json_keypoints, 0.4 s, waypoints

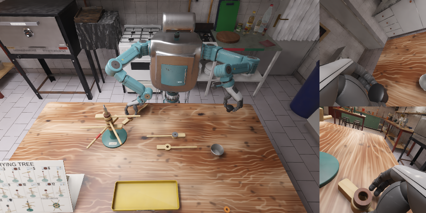R 432 -293 31, 40 -11 -91, -30 -96 -1, 49, tips 15 15 124, 22 80 125, 4 78 125. L 529 335 292, 0 0 -100, -50 -87 0, 32, tips 16 -22 124, 21 -71 126, 4 -69 125. Base. Camera 1215 3 979, -68 -7 -73, -11 99 0
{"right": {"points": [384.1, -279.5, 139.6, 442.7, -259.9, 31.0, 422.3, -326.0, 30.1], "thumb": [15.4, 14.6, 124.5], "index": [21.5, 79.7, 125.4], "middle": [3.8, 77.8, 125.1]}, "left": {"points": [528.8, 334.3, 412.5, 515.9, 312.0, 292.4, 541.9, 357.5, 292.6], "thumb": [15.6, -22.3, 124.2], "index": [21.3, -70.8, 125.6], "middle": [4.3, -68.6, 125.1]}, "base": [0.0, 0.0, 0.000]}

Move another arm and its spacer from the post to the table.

{"right": {"points": [382.9, -303.0, 215.5, 436.0, -266.9, 107.2, 430.5, -343.0, 106.0], "thumb": [15.5, 10.8, 124.4], "index": [21.5, 82.6, 125.4], "middle": [3.8, 81.7, 125.0]}, "left": {"points": [528.5, 334.4, 412.8, 519.4, 318.5, 292.7, 537.9, 351.1, 292.9], "thumb": [16.6, -41.3, 119.2], "index": [20.3, -55.4, 121.1], "middle": [4.4, -64.0, 123.6]}}
